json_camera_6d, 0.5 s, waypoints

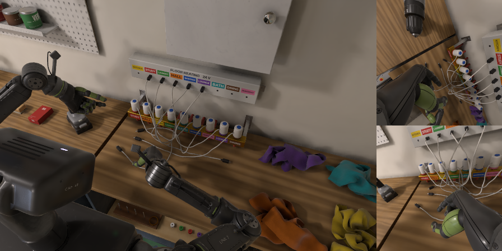R -189 127 941, -69 27 67, 42 -60 68, 16, tips 15 25 124, 15 69 125, 6 43 74, -10 40 66, -21 39 60. L -310 -85 893, 94 21 29, 34 -33 -88, 16, tips 15 -25 124, 15 -68 126, 6 -43 74, -10 -40 66, -21 -39 59. Base. Camera 875, 1 -70 -72
{"right": {"position": [-0.189, 0.127, 0.941], "rotation": [-0.586, -0.751, -0.304, 0.417, -0.601, 0.682], "gripper": 0.016, "thumb": [0.015, 0.025, 0.124], "index": [0.015, 0.069, 0.125], "middle": [0.006, 0.043, 0.074], "ring": [-0.010, 0.040, 0.066], "little": [-0.021, 0.039, 0.060]}, "left": {"position": [-0.310, -0.085, 0.893], "rotation": [0.089, -0.921, 0.379, 0.343, -0.329, -0.880], "gripper": 0.016, "thumb": [0.015, -0.025, 0.124], "index": [0.015, -0.068, 0.126], "middle": [0.006, -0.043, 0.074], "ring": [-0.010, -0.040, 0.066], "little": [-0.021, -0.039, 0.059]}, "base": [0.000, 0.000, 0.000]}

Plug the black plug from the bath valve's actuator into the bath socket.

{"right": {"position": [-0.276, 0.137, 1.014], "rotation": [-0.514, -0.835, -0.196, 0.658, -0.530, 0.534], "gripper": 0.016, "thumb": [0.014, 0.025, 0.124], "index": [0.015, 0.068, 0.125], "middle": [0.006, 0.044, 0.074], "ring": [-0.010, 0.040, 0.066], "little": [-0.021, 0.039, 0.060]}, "left": {"position": [-0.332, -0.065, 0.860], "rotation": [0.278, -0.917, 0.286, 0.365, -0.175, -0.915], "gripper": 0.016, "thumb": [0.015, -0.025, 0.124], "index": [0.015, -0.068, 0.126], "middle": [0.006, -0.044, 0.074], "ring": [-0.010, -0.040, 0.066], "little": [-0.022, -0.039, 0.059]}, "base": [0.000, 0.000, 0.000]}
